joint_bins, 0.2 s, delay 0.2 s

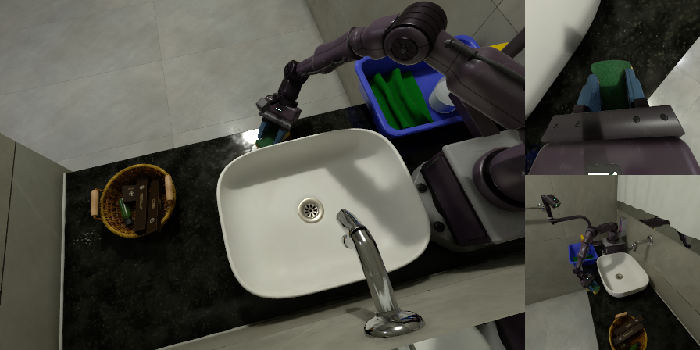R joints 50 73 -2 69 59 62 43, 408 -293 830, 52 52 -68, 71 -70 0, 39. Camera 491 63 1497, -5 -35 -93, -97 24 -4

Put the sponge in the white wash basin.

134 119 130 152 131 122 112 100
